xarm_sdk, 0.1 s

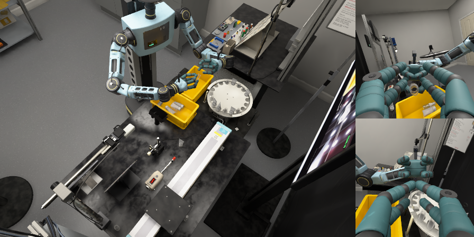R 510 1 1058, 0 100 0, 97 0 26, 0, tips 18 -5 131, 19 9 131, -19 16 131, -19 -16 131. L 502 64 1095, -7 -97 23, -97 2 -25, 27, tips 19 21 131, 19 -22 131, -19 -22 131, -19 22 131. Base. Camera 1170 -691 2110, -40 35 -85, 60 80 5
right.set_servo_cartesian([510.3, 1.4, 1057.8, 90.4, -75.1, 179.6])
right.set_gripper_position(0)
right.move_thumb(18.3, -4.6, 130.6)
right.move_index(18.6, 8.6, 130.6)
right.move_middle(-18.6, 16.1, 130.9)
right.move_ring(-18.6, -16.2, 131.0)
left.set_servo_cartesian([502.0, 63.6, 1095.5, -47.4, -70.3, 134.7])
left.set_gripper_position(206)
left.move_thumb(18.6, 21.3, 131.4)
left.move_index(18.6, -21.9, 131.2)
left.move_middle(-18.6, -21.6, 131.3)
left.move_ring(-18.6, 21.6, 131.4)
base.move(0.0, 0.0, 0.0)

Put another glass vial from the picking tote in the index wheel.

right.set_servo_cartesian([510.9, 1.3, 1058.0, 90.2, -75.1, 179.7])
right.set_gripper_position(1)
right.move_thumb(18.3, -2.1, 128.9)
right.move_index(18.6, 4.9, 129.2)
right.move_middle(-18.6, 11.0, 129.3)
right.move_ring(-18.6, -10.2, 129.2)
left.set_servo_cartesian([508.2, 46.6, 1079.6, -42.1, -70.6, 127.1])
left.set_gripper_position(204)
left.move_thumb(18.6, 20.9, 131.4)
left.move_index(18.6, -22.0, 131.2)
left.move_middle(-18.6, -21.2, 131.2)
left.move_ring(-18.6, 21.2, 131.4)
